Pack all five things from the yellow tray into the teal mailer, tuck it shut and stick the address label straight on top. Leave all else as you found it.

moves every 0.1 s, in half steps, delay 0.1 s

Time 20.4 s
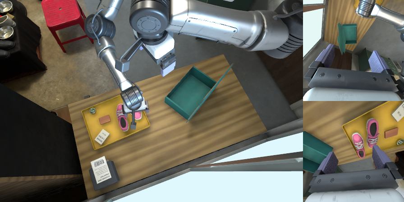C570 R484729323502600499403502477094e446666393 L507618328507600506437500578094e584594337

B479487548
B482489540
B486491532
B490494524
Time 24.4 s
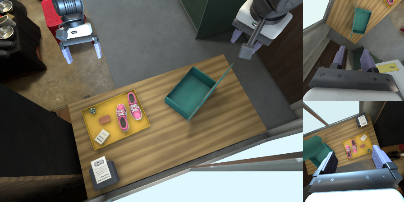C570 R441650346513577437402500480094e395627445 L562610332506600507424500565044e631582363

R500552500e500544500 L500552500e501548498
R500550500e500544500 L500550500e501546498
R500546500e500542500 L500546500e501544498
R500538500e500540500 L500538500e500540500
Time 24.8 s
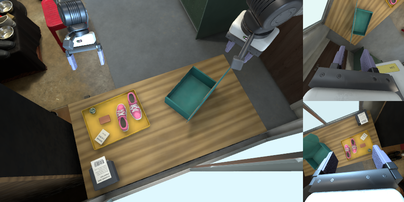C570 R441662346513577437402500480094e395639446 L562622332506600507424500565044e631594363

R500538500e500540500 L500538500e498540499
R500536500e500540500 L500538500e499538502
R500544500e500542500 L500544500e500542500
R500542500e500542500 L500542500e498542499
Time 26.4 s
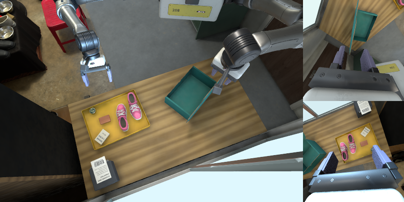C570 R441696346513576437402500480094e395672446 L562656332506600507424500565044e631628363

R502542501e500540500 L500542500e500540500
R500540500e500540500 L500540500e500540500
R500538500e500540500 L500538500e500540500
R500538500e500540500 L500540500e500540500
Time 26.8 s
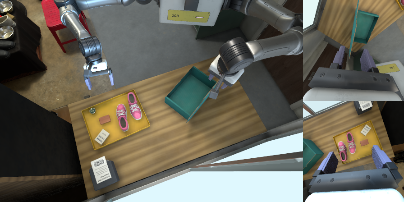C570 R441706346513577437402500480094e395683446 L562666332506600507424500565044e631639363

R500540500e500540500 L500540500e500540500
R500538500e500540500 L500538500e500540500
R500540500e500540500 L500538500e500540500
R500540500e500540500 L500540500e500540500
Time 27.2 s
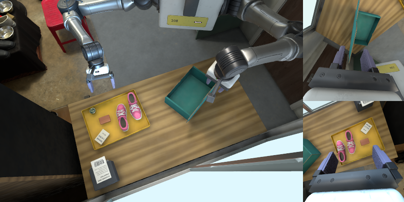C570 R441715346513577437402500480094e395692446 L562675332506600507424500565044e631648363

R500538500e500540500 L500538500e499538502
R500530500e500540497 L500530500e496536502
R500522500e500532497 L500522500e496528502
R500514500e501518498 L500514500e500518500
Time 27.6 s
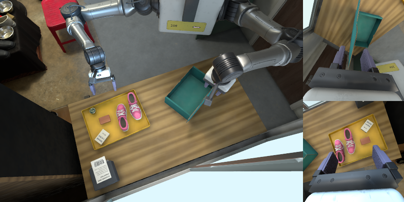C570 R441722346513577437402500480094e395700445 L562682332506600507424500565044e631656363

Le498504499
L500504500
hold
hold
hold
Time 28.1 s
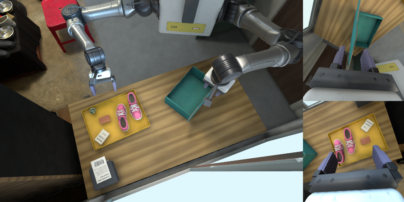C570 R441722346513577437402500480094e395701445 L562683332506600507424500565044e631656363

L500520500501500498496
L497542500
L497556500
L499562502
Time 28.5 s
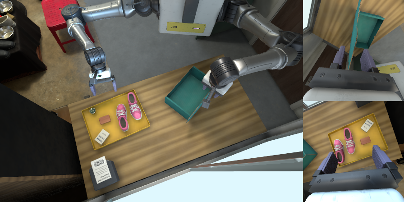C570 R441722346513577437402500480094e395701445 L561688332506600507424500565044e631658362

L500564500
L500560500500500500460
L500550500
L500540500e505516497
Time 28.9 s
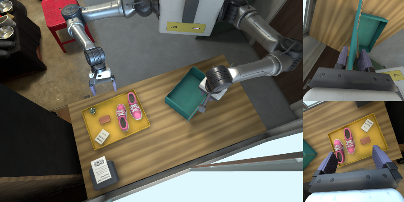C570 R441722346513577437402500480094e395701445 L561702332507600507424500565027e633665360

L500524500e503504500
hold
hold
hold
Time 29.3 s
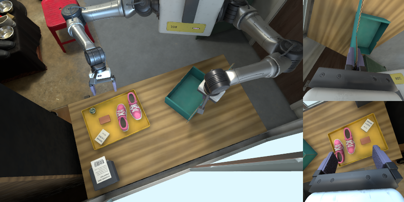C570 R441723346513577437402500480094e395701445 L561706332506600507424500565003e634667360

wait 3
L500496500
L500480500
L502466497500496500500
L510464490500486500500
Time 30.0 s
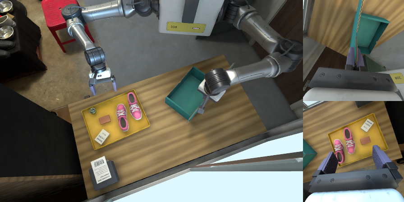C570 R441723346513577437402500480094e395701445 L562703332506600507424500565003e633665360

L518472486500476500500
L524484483502468501500
L526496480500464500500
L525500481501464498500
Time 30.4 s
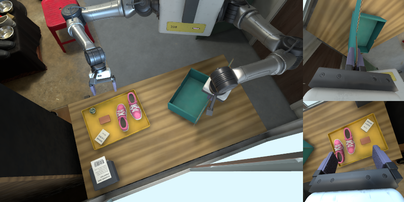C570 R441723346513577437402500480094e395701445 L566698329504600508412500548003e636664362

L524500486501464498500
L523500487500464500500
L521500489500464500500
L519498492503466500500e515494510
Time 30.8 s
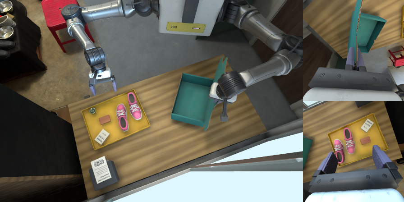C570 R441723346513577437402500480094e395701445 L571698326502600509403500522003e639664363

L518498494502466501500e514492508
L515498497500464500500e515494510
R500502497500502500472 L514500498500464500500
R497510485500508500500 L511500499502464501500
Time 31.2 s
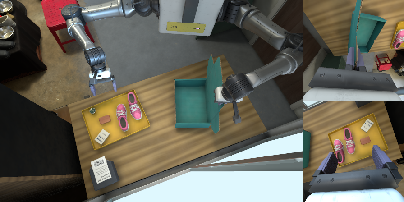C570 R441723346513577437402500480094e396701445 L574698325500600509400500495003e642663365

R491518470499514502500 L510500500502464501500
R487528452499522502500 L506498502501464498500
R482536438497530500500 L505498504501464498500
R482540432497534500500 L502500504502464501500
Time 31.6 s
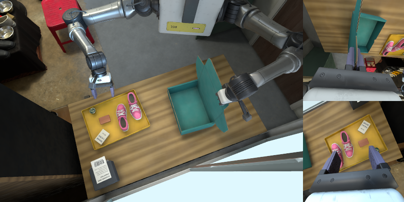C570 R438727338504576435400500493067e398708436 L576698325498600509405501468003e645662366

R480542431497536500500 L501500506502464501500
R481540430496536502500 L498498506500464500500e507488508
R480540431496536502500 L495498506500464500500
R480540431496536502500 L491498508500466503500
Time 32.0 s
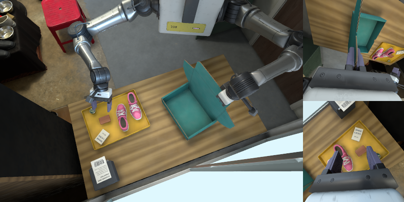C570 R435735325489575435401499516066e402715426 L576698326495600508416501446003e646661367

R482542432496536502500 L488500509500466503500
R482542432496536502500 L488502506500466500500
R481546434497534500500 L488508506500470500500
R483560444497528500500 L494520508502482501500
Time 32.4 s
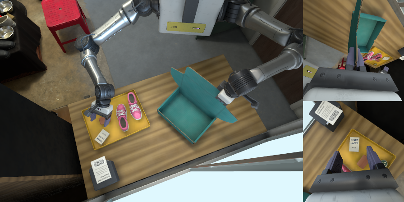C570 R430744310471573438409499542066e411723412 L574698327493600506434500425003e646660368

R488572457499524502500 L503530510502492501500
R493566477499514502500 L509530515
R497548490 L512524517
R498526499 L507514511
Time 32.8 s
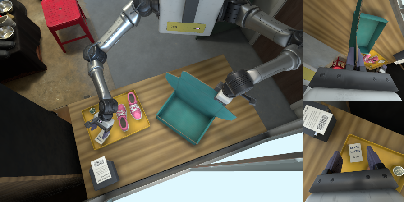C570 R428758300461572443418500557066e420729404 L574704329492600506440500420003e648662368

L502506504500498500500
Le498492503
Re496494499
hold
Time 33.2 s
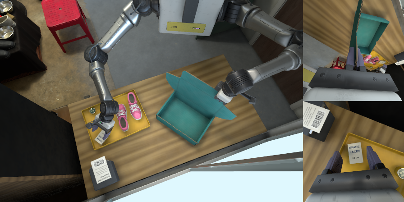C570 R428761300461572443418500557066e420731404 L575706331492600506441500419003e649662369

hold
R497520498
R495540493
R496552492
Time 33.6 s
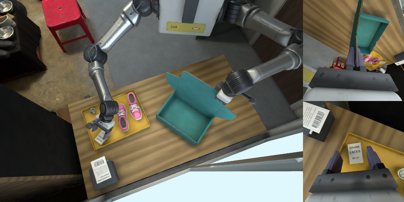C570 R427762300460572443418500557066e420731404 L575706331492600506441500419003e649662369

R495552491500502500490
R496544492
R497532495
R497516498
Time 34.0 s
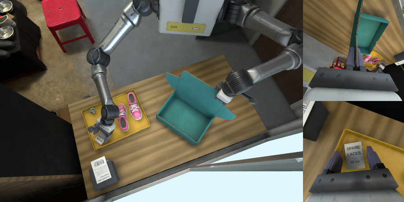C570 R426773298460572443418500557066e423735403 L575706331492600506441500419003e649662369

hold
R500500500
hold
hold
hold
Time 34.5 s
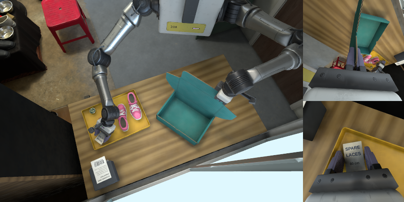C570 R426775298460572443418500557056e424735403 L575706331492600506441500419003e649662369

R500498500500500500497
hold
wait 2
R500500500500500500497
hold
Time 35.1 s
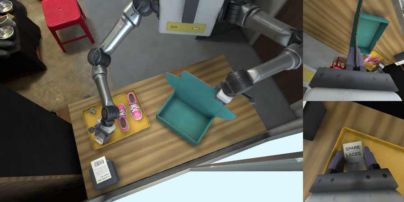C570 R426775298460572443418500557051e424735403 L575706331492600506441500419003e649662369

R500500500500500500497
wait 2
R500500500500500500496
R500500500500500500509
hold
R500500500500500500497
R500500500500500500496
R500500500500500500509
hold
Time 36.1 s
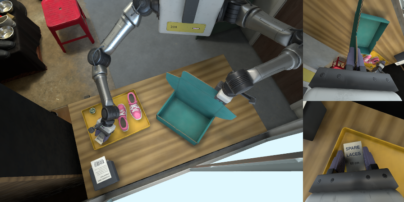C570 R426775298460572443418500557049e424735403 L575706331492600506441500419003e649662369

hold
hold
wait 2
R500478500
R501454498500498500500
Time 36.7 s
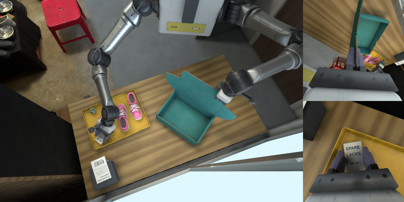C570 R426775298460572444418500557048e424735403 L575706331492600506441500419003e649662369

R501428496500488500500
R507414498500480500500
R527414501500472500500
R553432506500466500500
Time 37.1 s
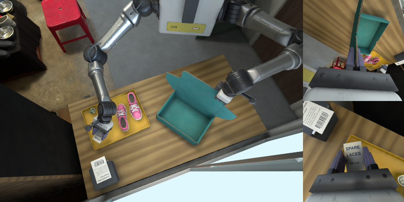C570 R429757298468572438411500546048e419728404 L575706331492600506441500419003e649662369

R582460508500466500500
R600486512500468500500
R610496512500468500500
R609498514501468498500e511504489
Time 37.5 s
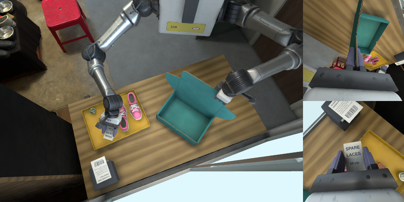C570 R446751300482572433403499525048e418727404 L575706331492600506441500419003e649662369

R609500514501468498500e515504484
R609500514500470500500e519508482
R609500514500470500500e524510478
R611498513500468500500e527508475
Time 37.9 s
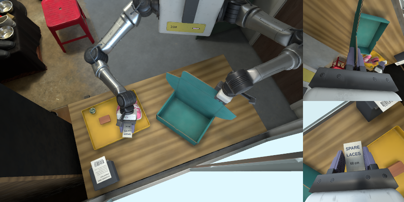C570 R470751303498572431400499502048e422729401 L575706331492600506441500419003e649662369

R610498515500468500500
R607500515501470498500
R607500515500470497500
R607498515500468500500
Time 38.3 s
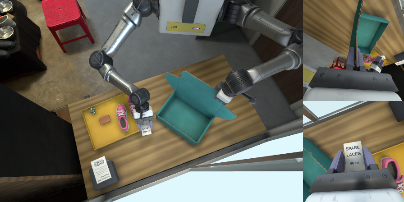C570 R494751306515572432402500479048e429731395 L575706331492600506441500419003e649662369

R609498517500468500500
R610498515500468500500
R607498515500470500500e547500466
R607498515500470500500e550498465
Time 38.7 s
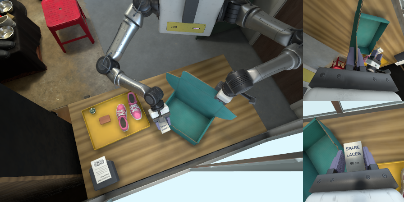C570 R517751309530572438410499456048e438733388 L575706331492600506441500419003e649662369

R606500517501470498500e556500468
R608498518501468498500e560500468
R608498518500468500500e562498470
R606498517498470499500e565496469
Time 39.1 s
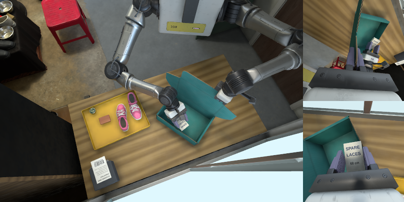C570 R544750314545572448425500434048e454732379 L575706331492600506441500419003e649662369

R606498517498470499500
R599500516500472500500
R571510513500480500500
R541520506500488500500
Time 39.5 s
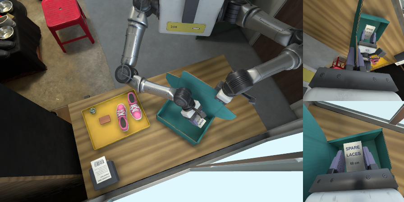C570 R563750317554572457438500421048e465732374 L575706331492600506441500419003e649662369

R515516504
hold
R500500500500500500500
hold
R500500500
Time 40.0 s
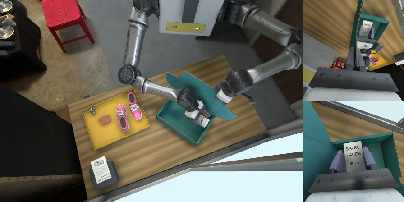C570 R566753317556572459441500419048e469733374 L575706331492600506441500419003e649662369

hold
R498512499
R498532499
R500554500
R500572500
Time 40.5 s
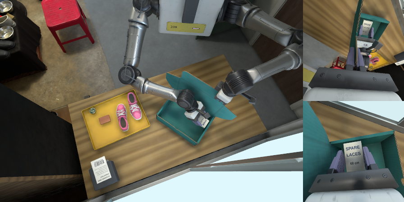C570 R566756317556572459441500419048e469734375 L575706331492600506441500419003e649662369

R501572498
R500560500
R500544500
R500532500
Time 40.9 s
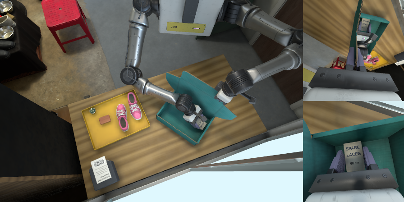C570 R566772317556572459441500419048e471742378 L575706331492600506441500419003e649662369

R500522500500500500510
hold
hold
hold
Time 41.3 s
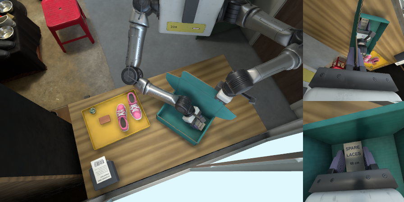C570 R566775317556572459441500419049e471743379 L575706331492600506441500419003e649662369

hold
hold
hold
hold
R500478500
